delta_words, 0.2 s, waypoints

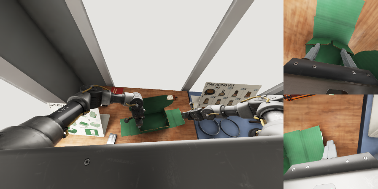R 379 829 323, -7 93 37, 98 0 18, 0. L -25 765 236, 0 100 0, -19 0 98, 69. Base. Camera 848, 0 84 54, 100 0 0

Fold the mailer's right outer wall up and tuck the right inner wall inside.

R left 15 tipaway 0 L left 2 down 10 cw 1 open 1 B499500500
